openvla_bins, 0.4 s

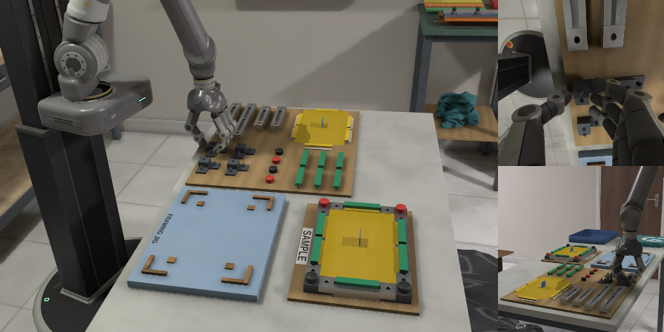R -112 -72 1602, 7 87 49, 94 11 -32, 33, tips 0 -29 176, 30 27 178, 0 27 178, -30 27 178. Camera 782, -5 -86 -50

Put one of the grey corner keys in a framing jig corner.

129 131 130 128 128 128 35 128 130 128 128 126 128 128 126 128 128 126 128
